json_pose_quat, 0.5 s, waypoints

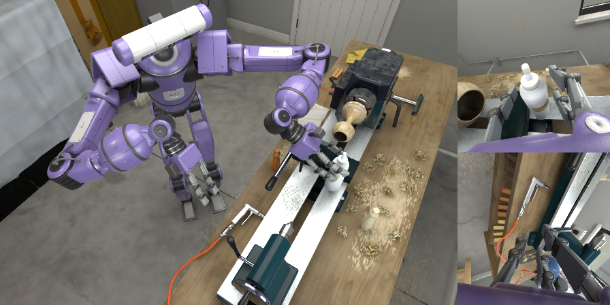R 571 11 208, 56 28 -78, 53 61 60, 24. L 616 450 233, 55 67 -50, 77 -64 0, 73. Camera 1079 -7 1050, -60 13 -79, 28 96 -6
{"right": {"position": [0.571, 0.011, 0.208], "rotation": [0.214, 0.365, 0.870, 0.253], "gripper": 0.024}, "left": {"position": [0.616, 0.450, 0.233], "rotation": [0.213, -0.783, -0.369, -0.453], "gripper": 0.073}}

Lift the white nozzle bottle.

{"left": {"position": [0.616, 0.450, 0.213], "rotation": [0.213, -0.784, -0.369, -0.452]}}
